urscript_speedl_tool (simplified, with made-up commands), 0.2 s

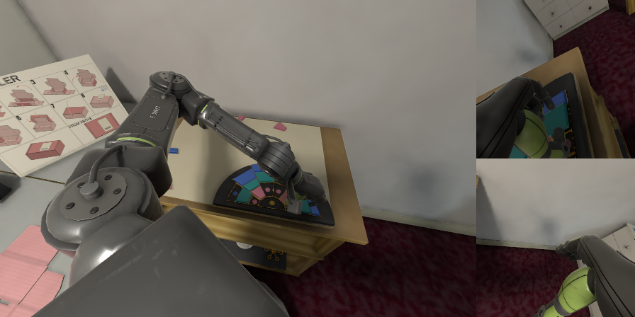R 495 281 134, 0 100 0, 70 0 72, 96, tips 15 -12 123, 21 106 124, 4 106 125, -13 107 122, -28 104 102. L 189 499 249, 1 100 -4, -100 0 -8, 19, tips 16 -23 107, 17 -69 108, 7 -46 63, -10 -43 56, -22 -42 51. Base. Head 44 49. Camera 538, 0 75 66, 100 0 0

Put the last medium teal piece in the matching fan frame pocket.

right: speedl(in_tool([0.000, 0.000, 0.000, 0.00, 0.00, 0.00]), a=5)
right: rq_move(0)
right: set_thumb([0.000, 0.000, 0.000])
right: set_index([0.000, 0.000, 0.000])
right: set_middle([0.000, 0.000, 0.000])
right: set_ring([0.000, 0.000, 0.000])
right: set_little([0.000, 0.000, 0.000])
left: speedl(in_tool([0.003, 0.000, 0.003, 0.00, 0.00, 0.00]), a=5)
left: rq_move(214)
left: set_thumb([0.002, 0.024, 0.009])
left: set_index([-0.001, -0.030, 0.011])
left: set_middle([0.000, 0.000, 0.000])
left: set_ring([0.000, 0.000, 0.000])
left: set_little([0.000, 0.000, 0.000])
set_base([0.000, 0.000, 0.00])
set_head([0.00, 0.00])
